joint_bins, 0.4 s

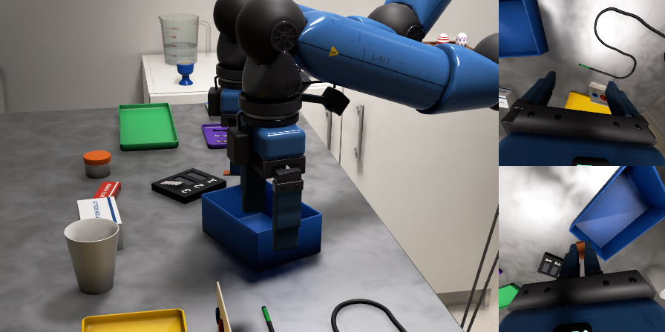R joints -18 40 69 0 -109 41, 626 -34 92, 0 0 -100, 39 92 0, 14. L joints 1 46 64 0 -110 -1, 679 229 128, 0 0 -100, 0 100 0, 94. Torso joints 737. Camera 970 1002 528, -30 -88 -37, -95 33 0

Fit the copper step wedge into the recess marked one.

151 123 139 129 123 161 0 128 128 128 128 128 128 255 128
